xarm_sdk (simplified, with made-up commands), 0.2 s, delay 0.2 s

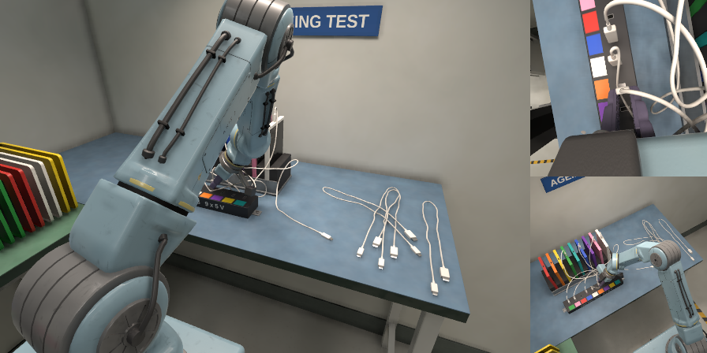R 570 175 864, 2 61 -79, 100 0 2, 14. Camera -77 -248 1271, 82 34 -45, 38 -92 0
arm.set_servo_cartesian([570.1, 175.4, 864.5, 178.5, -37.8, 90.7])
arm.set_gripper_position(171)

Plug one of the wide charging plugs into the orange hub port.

arm.set_servo_cartesian([565.1, 178.7, 868.6, 179.7, -37.1, 90.3])
arm.set_gripper_position(0)
